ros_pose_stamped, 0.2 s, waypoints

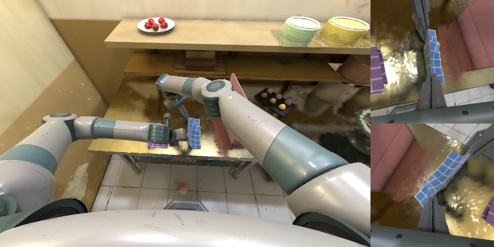R 661 22 93, -9 -45 -89, -53 78 -34, 2. L 497 18 96, 39 -41 -83, 1 -89 45, 2. Base. Head 3 54. Camera 129 6 761, 58 3 -81, 5 -100 0
right_pose: {position: {x: 0.6606, y: 0.0223, z: 0.0935}, orientation: {x: 0.260, y: -0.937, z: 0.209, w: 0.106}}
right_gripper: {position: 0.0019}
left_pose: {position: {x: 0.4970, y: 0.0183, z: 0.0957}, orientation: {x: 0.954, y: 0.050, z: 0.190, w: 0.226}}
left_gripper: {position: 0.0018}
base: {forward: 0.0000, left: 0.0000, turn_left: 0.000}
head: {pan: 0.050, tilt: 0.948}

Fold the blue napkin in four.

right_pose: {position: {x: 0.6498, y: 0.0553, z: 0.0676}, orientation: {x: 0.214, y: -0.955, z: 0.184, w: 0.086}}
right_gripper: {position: 0.0001}
left_pose: {position: {x: 0.4838, y: 0.0507, z: 0.0695}, orientation: {x: 0.954, y: 0.053, z: 0.209, w: 0.210}}
left_gripper: {position: 0.0000}
base: {forward: -0.0007, left: -0.0001, turn_left: 0.000}
